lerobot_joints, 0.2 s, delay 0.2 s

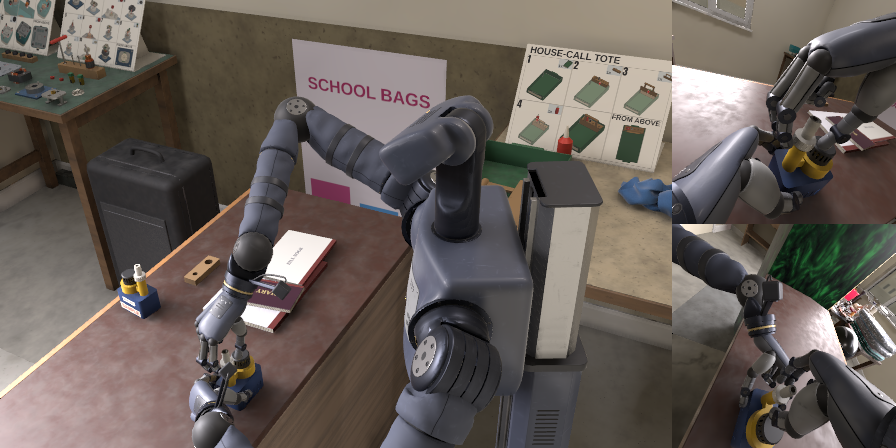R joints 115 31 -124 119 66 -36 56, 470 -29 111, 0 -1 -100, 69 73 -1, 33, tips 15 23 124, 24 71 125, 7 71 125, -10 41 64, -22 40 58. L joints 32 30 -47 100 79 -47 27, 473 -30 34, -38 -73 -57, -89 46 0, 51, tips 16 -12 124, 24 -78 125, 6 -78 125, -10 -43 56, -22 -42 51. Torso joints 554. Base. Camera 169 968 1078, 6 -83 -55, -100 -4 -5
{"right_j1.pos": 114.9, "right_j2.pos": 31.0, "right_j3.pos": -124.0, "right_j4.pos": 119.1, "right_j5.pos": 66.3, "right_j6.pos": -35.7, "right_j7.pos": 55.7, "right_grip.pos": 35, "right_thumb_x.pos": 14.7, "right_thumb_y.pos": 22.7, "right_thumb_z.pos": 123.9, "right_index_x.pos": 23.9, "right_index_y.pos": 70.8, "right_index_z.pos": 124.9, "right_middle_x.pos": 6.5, "right_middle_y.pos": 71.1, "right_middle_z.pos": 125.1, "right_ring_x.pos": -10.2, "right_ring_y.pos": 40.7, "right_ring_z.pos": 63.8, "right_little_x.pos": -22.0, "right_little_y.pos": 39.8, "right_little_z.pos": 57.7, "left_j1.pos": 31.5, "left_j2.pos": 30.3, "left_j3.pos": -46.6, "left_j4.pos": 100.4, "left_j5.pos": 79.5, "left_j6.pos": -46.8, "left_j7.pos": 26.5, "left_grip.pos": 53, "left_thumb_x.pos": 15.6, "left_thumb_y.pos": -12.4, "left_thumb_z.pos": 124.3, "left_index_x.pos": 23.6, "left_index_y.pos": -78.4, "left_index_z.pos": 125.1, "left_middle_x.pos": 6.1, "left_middle_y.pos": -78.5, "left_middle_z.pos": 125.0, "left_ring_x.pos": -10.0, "left_ring_y.pos": -43.0, "left_ring_z.pos": 55.8, "left_little_x.pos": -21.9, "left_little_y.pos": -41.8, "left_little_z.pos": 51.0, "t1.pos": 554.2, "forward.pos": 0.0, "left.pos": 0.0, "turn_left.pos": 0.0}

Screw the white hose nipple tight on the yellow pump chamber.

{"right_j1.pos": 111.4, "right_j2.pos": 33.7, "right_j3.pos": -121.3, "right_j4.pos": 111.4, "right_j5.pos": 100.6, "right_j6.pos": -29.5, "right_j7.pos": -0.3, "right_grip.pos": 34, "right_thumb_x.pos": 14.7, "right_thumb_y.pos": 22.8, "right_thumb_z.pos": 123.9, "right_index_x.pos": 23.9, "right_index_y.pos": 70.6, "right_index_z.pos": 124.9, "right_middle_x.pos": 6.5, "right_middle_y.pos": 71.2, "right_middle_z.pos": 125.0, "right_ring_x.pos": -10.2, "right_ring_y.pos": 40.4, "right_ring_z.pos": 64.8, "right_little_x.pos": -20.9, "right_little_y.pos": 39.6, "right_little_z.pos": 59.3, "left_j1.pos": 31.5, "left_j2.pos": 30.2, "left_j3.pos": -46.7, "left_j4.pos": 100.3, "left_j5.pos": 79.4, "left_j6.pos": -46.8, "left_j7.pos": 26.5, "left_grip.pos": 38, "left_thumb_x.pos": 17.1, "left_thumb_y.pos": -29.5, "left_thumb_z.pos": 122.3, "left_index_x.pos": 23.0, "left_index_y.pos": -70.4, "left_index_z.pos": 124.1, "left_middle_x.pos": 6.0, "left_middle_y.pos": -70.4, "left_middle_z.pos": 123.2, "left_ring_x.pos": -10.1, "left_ring_y.pos": -43.2, "left_ring_z.pos": 55.6, "left_little_x.pos": -21.4, "left_little_y.pos": -41.4, "left_little_z.pos": 51.0, "t1.pos": 555.1, "forward.pos": 0.0, "left.pos": 0.0, "turn_left.pos": 0.0}
